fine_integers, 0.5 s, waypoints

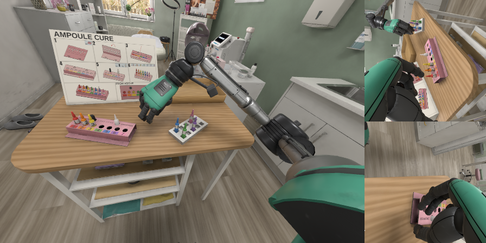R 512 -151 928, 41 9 -91, -42 90 -9, 24, tips 15 28 125, 24 67 126, 6 66 125, -10 40 66, -22 39 59. L 540 314 1008, 59 -21 -78, 32 95 -1, 61, tips 15 5 124, 15 -99 126, 6 -44 74, -10 -40 66, -21 -39 60. Base. Head -30 28. Camera 188 -45 1198, 62 -44 -65, -48 -87 12
51195,-15076,92790,-6043,26376,10,2379,1505,2763,12470,2402,6671,12584,599,6614,12529,-996,4030,6575,-2161,3942,5909,53952,31398,100786,3969,24373,-1518,6107,1517,486,12437,1520,-9866,12553,631,-4377,7425,-1002,-4033,6566,-2107,-3855,5954,0,0,0,-5196,4900

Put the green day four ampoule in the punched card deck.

45415,-25067,91666,-4928,26322,-509,2380,1494,2770,12472,2400,6677,12582,597,6620,12526,-1000,4040,6503,-2132,3935,5849,53955,31416,100776,3966,24377,-1503,6135,1516,586,12418,1477,-9880,12550,632,-4355,7370,-1009,-4028,6568,-2074,-3857,5970,0,2,1,-5187,4898
